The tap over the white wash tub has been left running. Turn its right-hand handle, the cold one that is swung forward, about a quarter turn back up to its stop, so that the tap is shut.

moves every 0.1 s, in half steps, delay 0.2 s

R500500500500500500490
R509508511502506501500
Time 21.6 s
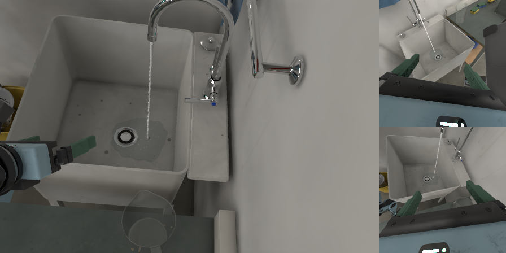C557 R461641332539562568590460484110e393664269 L379635446571559461436531430110e324656521

R523520530508514502481
R536532548511522505500
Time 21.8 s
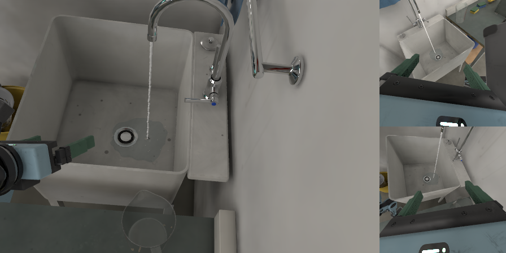C557 R462641333540561568590461482100e393664269 L379635446571559461436531430110e324656521

R545540559513528506484
R552544565515532506500e508490500
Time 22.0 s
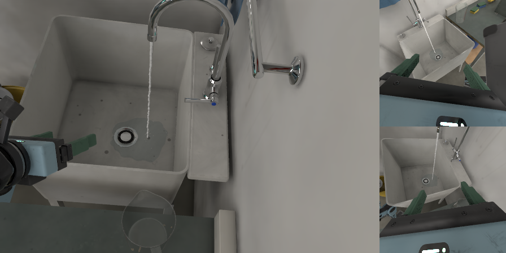C557 R466645338545560567589463473086e393664269 L379635446571559461436531430110e324656521

R551544567515532506484e520482504
R551542569515532505500e529478507
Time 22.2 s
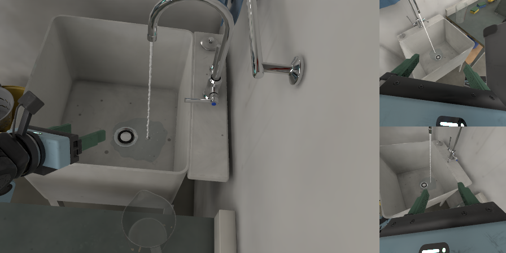C557 R471650345551557564586467461070e394662269 L379635446571559461436531430110e324656521

R551542569515532505485e539474509
R551542567515532505500e552474515
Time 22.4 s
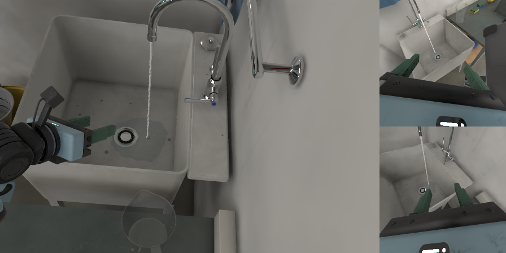C557 R477654352557555561582472450056e397660270 L379635446571559461436531430110e324656521

R551544567515534506484e563478519
R551546567517534507500e577488529
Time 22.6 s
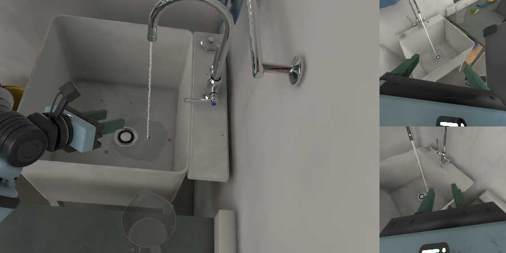C557 R482659360563553557576476439041e403657271 L379635446571559461436531430110e324656521

R551546567517534505484e587500538
R551544567515532505500
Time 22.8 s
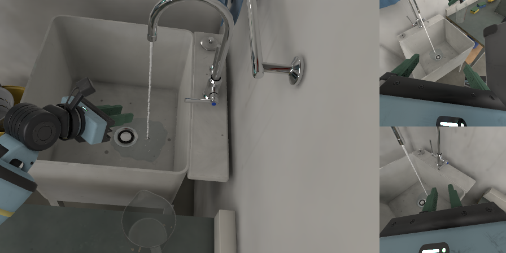C557 R487664367568552552568483429026e411655274 L379635446571559461436531430110e324656521

R551544567515532506488
R552546565515534506500
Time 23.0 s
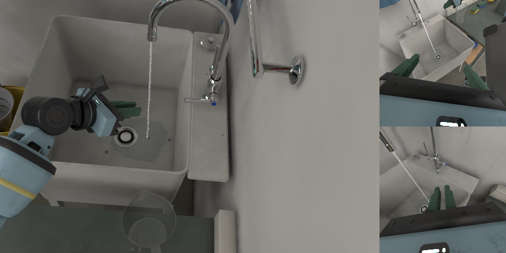C557 R493669374573550547560489421011e421656279 L379635446571559461436531430110e324656521

R552548563515534505500
R550548563515534505500
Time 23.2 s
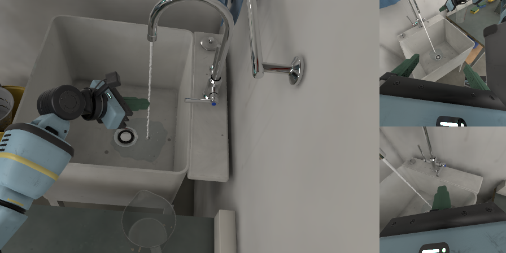C557 R498674381576550541550495413000e431657286 L379635446571559461436531430110e324656521

R550550563515534506500
R545548553513530506500
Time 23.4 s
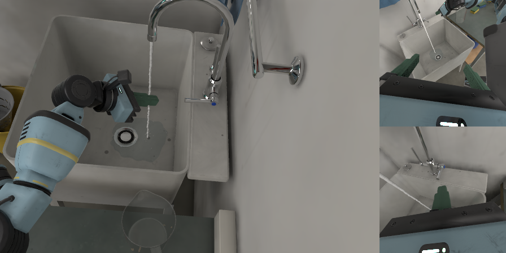C557 R504679388580549534539501408000e440660295 L379635446571559461436531430110e324656521

R540546543512526503500
R531536530510520503500
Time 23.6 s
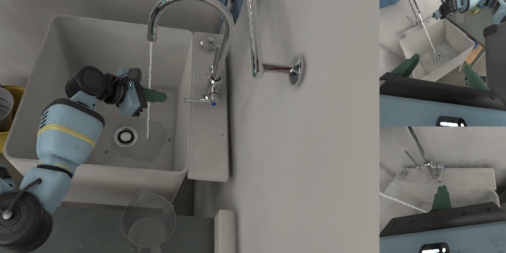C557 R509684394582550528528507404000e447663303 L379635446571559461436531430110e324656521

R520524518506514502500
R510512509
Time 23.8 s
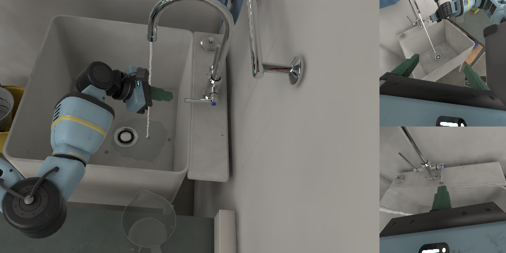C557 R512688398583550523520511403000e450665309 L379635446571559461436531430110e324656521

R503506503
R500502500500500500500
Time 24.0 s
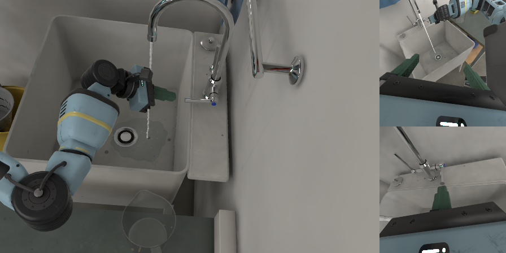C557 R514690399584550521517512402000e452666312 L379635446571559461436531430110e324656521

hold
hold
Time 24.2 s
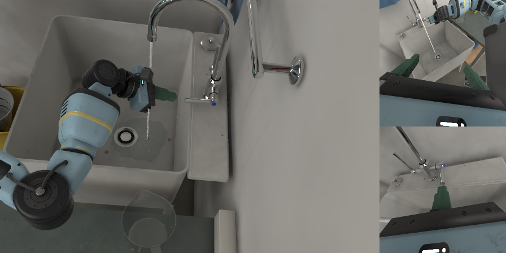C557 R514690399584550521517512402000e452666312 L379635446571559461436531430110e324656521

R503514503
R508536507
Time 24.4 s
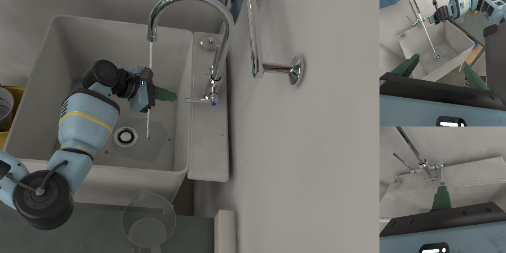C557 R514690399584550521517512402000e452666312 L379635446571559461436531430110e324656521

R518550509
R531550509500502500500e509508519
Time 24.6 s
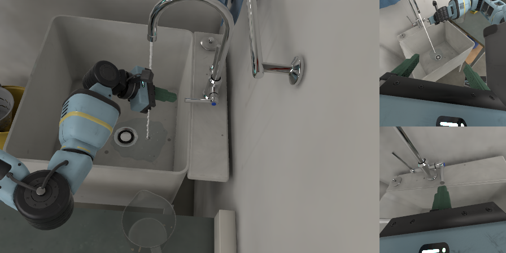C557 R514694400584550521517512402000e452668312 L379635446571559461436531430110e324656521

R537538509e509506519
R539518509
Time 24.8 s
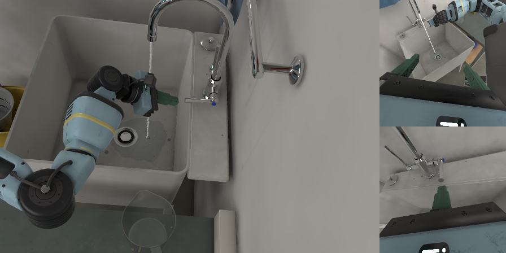C557 R517699401584550520516512402000e453669314 L379635446571559461436531430110e324656521

R530496505
R516474503501500502500
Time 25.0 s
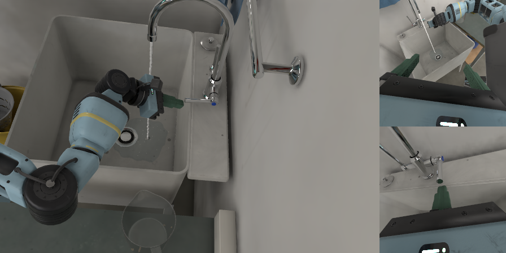C557 R522702402584550520516512402000e454669316 L379635446571559461436531430110e324656521

R513456500501500504500
R519440499501500504500
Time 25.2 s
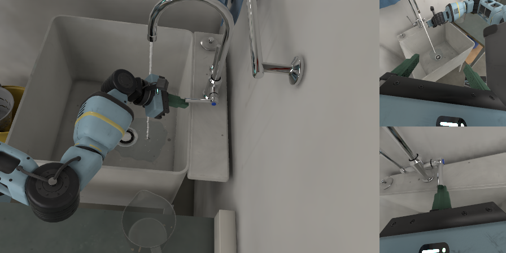C557 R523700402583551520516512402000e454669317 L379635446571559461435531430110e324656521

R528440498501500504500
R535446496500500506500
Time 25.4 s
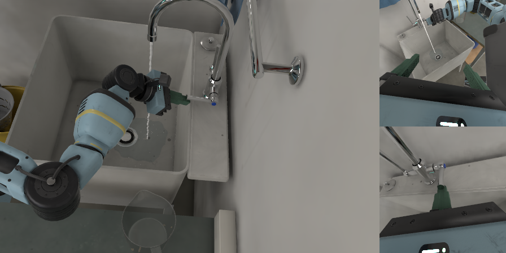C557 R525694402582553520516513402000e454668318 L379635446571559461436531430110e324656521

R539456495500500506500
R543464494500502506500
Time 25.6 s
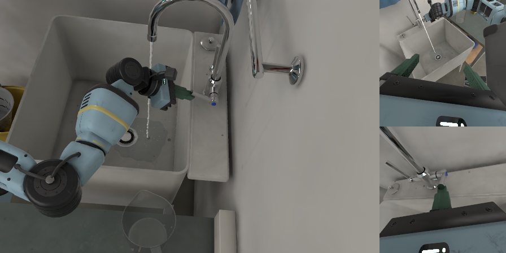C557 R528689402581555521516513402000e455666319 L379635446571559461436531430110e324656521

R545472495501502504500
R545480495501502504500
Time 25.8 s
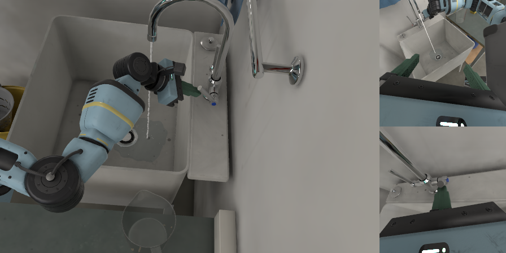C557 R532685402579557521516514402000e456665321 L379635446571559461436531430110e324656521

R539488495
R533492495499502502500
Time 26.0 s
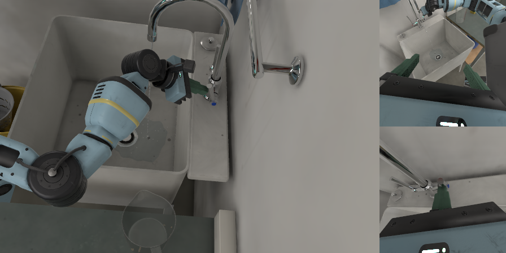C557 R536683402578559521515514402000e457665323 L379635446571559461436531430110e324656521

R524496495
R516496494
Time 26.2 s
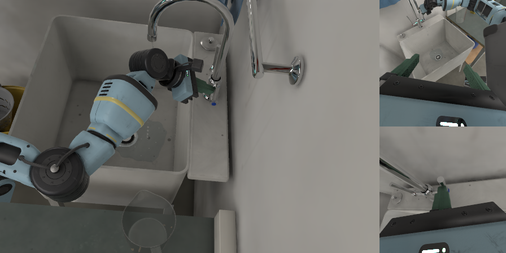C557 R539682402577560520515514402000e457664325 L379635446571559461436531430110e324656521

R518496495
hold
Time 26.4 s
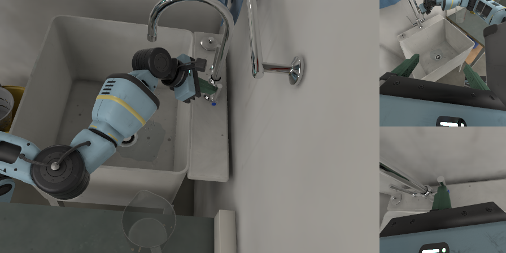C557 R539682402577561520515514402000e458664326 L379634446571559461436531430110e324656521

hold
R487488486501502496520
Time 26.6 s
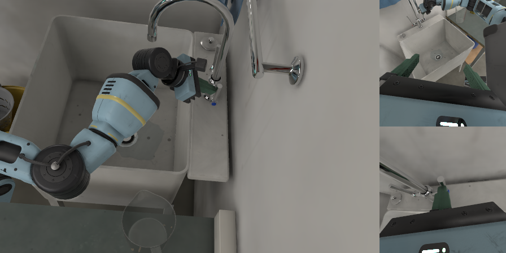C557 R539682402577561520515514402000e458664326 L379634446571559461436531430110e324656521

R455478476502502494540e483486451
R424474469502500494540
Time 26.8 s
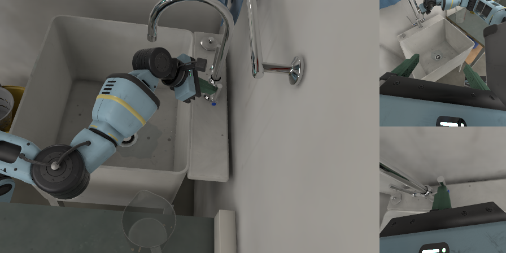C557 R539681400577560520514514402000e457664324 L379635446571559461436531430110e324656521

R412464460499500496540
R412462451499500496540
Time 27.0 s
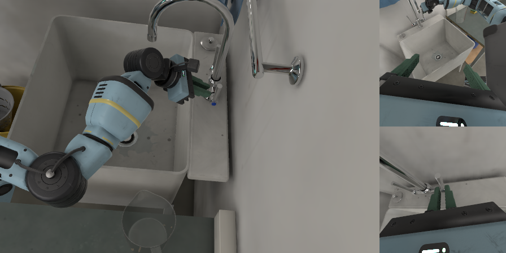C557 R531678397579558521515515402026e455662317 L379635446571559461435531430110e324656521

R420464447499500496540
R433468451499500498540
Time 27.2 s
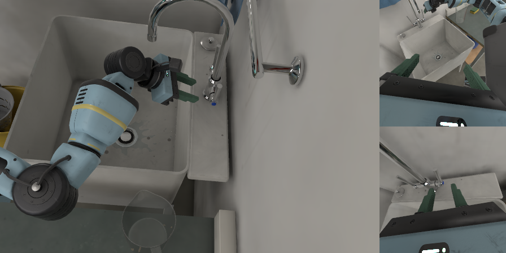C557 R521674392580557520515514402055e451661310 L379635446571559461436531430110e324656521

R449472462500500500540
R471486479
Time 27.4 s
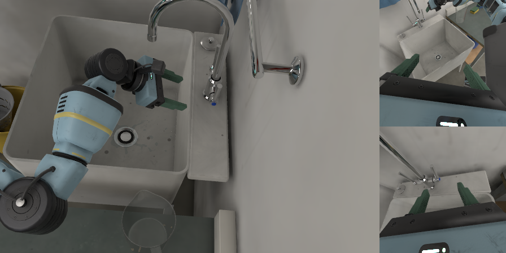C557 R514670386581556520515514402084e447660304 L379635446571559461435531430110e324656521

hold
hold
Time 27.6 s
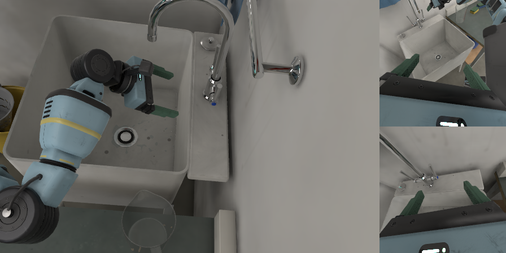C557 R510668384581556520515514402109e445660301 L379635446571559461435531430110e324656521

hold
hold
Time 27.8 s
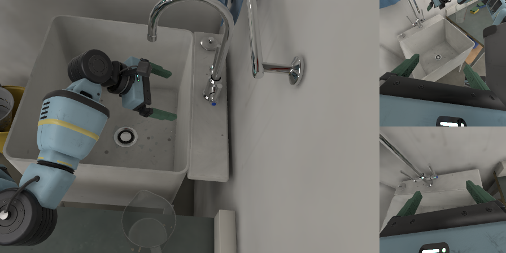C557 R511669384580556520515514402109e445660301 L379635446571559461435531430110e324656521

hold
R500500500
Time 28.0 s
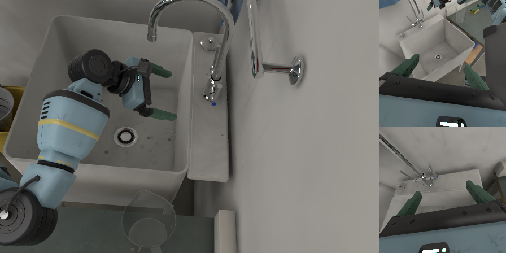C557 R510669384580556520515514402109e445660301 L379635446571559461435531430110e324656521

hold
hold
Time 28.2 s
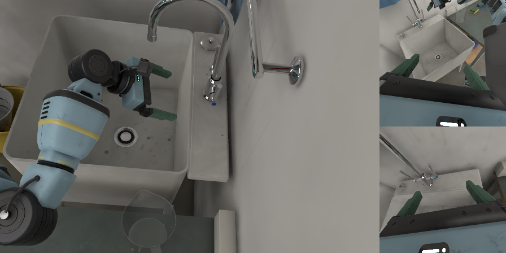C557 R510669384580556520515514402109e445660301 L379635446571559461435531430110e324656521

hold
hold
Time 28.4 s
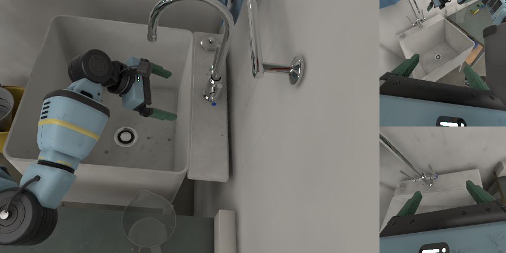C557 R510669384580556520515514402109e445660301 L379635446571559461436531430110e324656521

hold
hold
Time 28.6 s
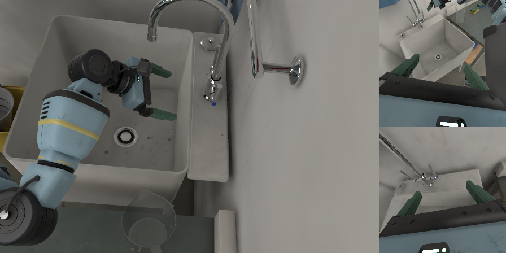C557 R510669384580556520515514402109e445660301 L379635446571559461436531430110e324656521

hold
hold
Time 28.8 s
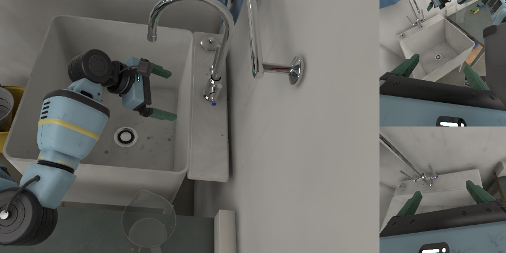C557 R510669384580556520515514402109e445660301 L379635446571559461436531430110e324656521

hold
hold
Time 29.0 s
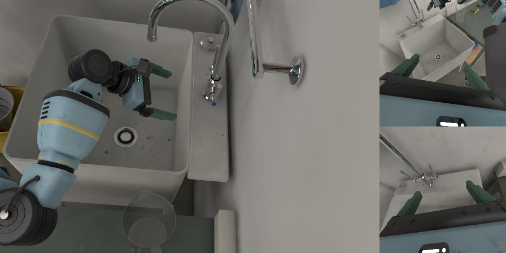C557 R510669384580556520515514402109e445660301 L379635446571559461436531430110e324656521

hold
hold
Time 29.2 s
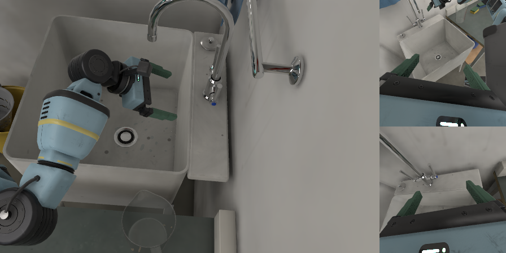C557 R510669384580556520515514402109e445660301 L379635446571559461436531430110e324656521

done
